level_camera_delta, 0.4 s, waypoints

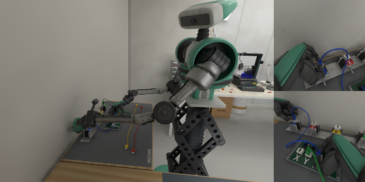R -136 535 925, -7 78 -62, -100 -4 5, 4, tips 20 33 106, 18 59 108, 6 45 63, -10 43 56, -22 42 51. L -286 499 759, 8 78 62, 99 2 -16, 4, tips 18 -33 107, 18 -60 108, 6 -45 63, -10 -43 56, -22 -42 51. Base. Camera 562, 1 34 94, 100 -2 0

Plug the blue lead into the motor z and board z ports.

R501510498500500499496t502525484i506475482m500500500r500500500l500500500 L501508502500500499496t502476485i505524482m500500500r500500500l501500500 B500500500
